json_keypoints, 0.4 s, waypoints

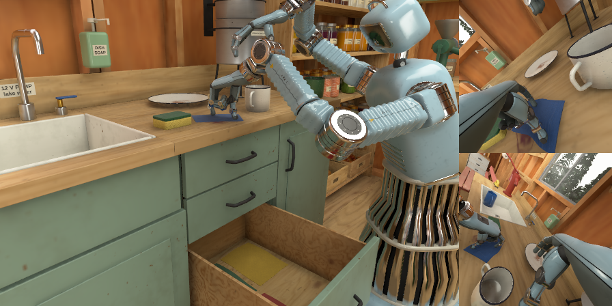R 588 -137 1073, 0 0 -100, 100 0 0, 108, tips 16 23 126, 25 155 127, 7 155 127, -11 156 122, -28 156 103. L 698 28 898, 1 -1 -100, -78 63 -1, 38, tips 16 -46 128, 16 -133 127, 7 -69 82, -10 -63 71, -21 -60 63. Camera 708 1047 1113, -2 -95 -32, -100 3 0
{"right": {"points": [587.9, -137.1, 1192.8, 523.9, -137.1, 1072.9, 651.9, -136.9, 1072.8], "thumb": [16.1, 22.8, 126.3], "index": [24.9, 155.3, 127.3], "middle": [6.5, 155.1, 127.3], "ring": [-11.4, 155.8, 122.5], "little": [-28.0, 155.9, 103.0]}, "left": {"points": [697.1, 28.6, 1018.4, 675.4, 46.3, 898.1, 720.7, 9.4, 898.7], "thumb": [16.3, -46.1, 127.8], "index": [16.1, -132.9, 127.5], "middle": [7.0, -69.0, 81.9], "ring": [-9.7, -62.6, 71.5], "little": [-20.6, -60.1, 62.8]}}

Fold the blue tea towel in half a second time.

{"right": {"points": [588.6, -136.9, 1192.6, 524.6, -136.9, 1072.6, 652.6, -136.9, 1072.6]}, "left": {"points": [694.1, 50.0, 1012.9, 679.3, 73.4, 892.6, 710.3, 24.6, 893.2], "thumb": [14.9, -45.9, 127.8], "index": [16.2, -131.9, 128.0], "middle": [7.1, -68.5, 81.7], "ring": [-9.2, -62.8, 70.9], "little": [-19.5, -60.2, 63.1]}}
